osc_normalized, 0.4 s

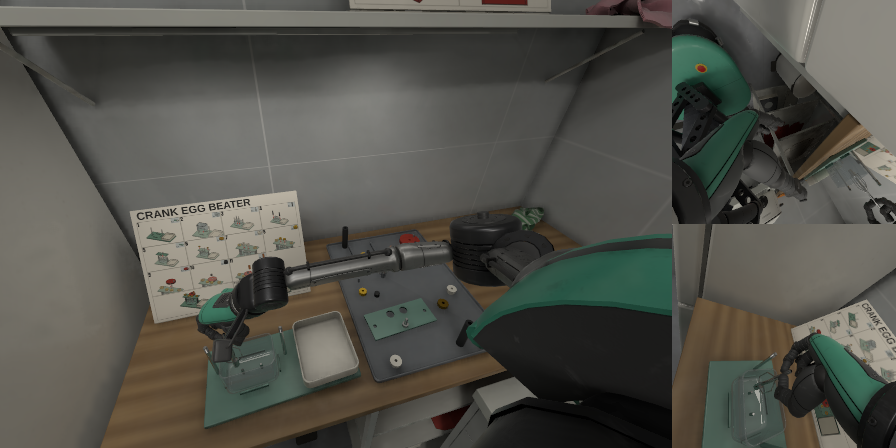R 438 -34 1001, 5 4 -100, 76 64 7, 0, tips 18 37 106, 20 53 108, 6 45 63, -10 43 56, -22 42 51. L 275 231 834, 37 -91 18, -12 15 98, 96, tips 15 12 123, 21 -106 124, 4 -106 125, -13 -107 122, -28 -104 102. Base. Head -34 36. Camera 75 -49 1501, 67 -45 -59, -56 -83 0

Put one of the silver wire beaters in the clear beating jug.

[0.001, -0.001, -0.068, 0.000, 0.000, 0.000, 1.00, 0.000, 0.000, 0.000, 0.000, 0.000, 0.000, 0.000, 0.000, 0.000, 0.000, 0.000, 0.000, 0.000, 0.000, 0.000, 0.000, 0.000, 0.000, 0.000, 0.000, 0.000, -1.00, 0.000, 0.000, 0.000, 0.000, 0.000, 0.000, 0.000, 0.000, 0.000, 0.000, 0.000, 0.000, 0.000, 0.000, 0.000, 0.000, 0.000, 0.000, 0.000, 0.000]
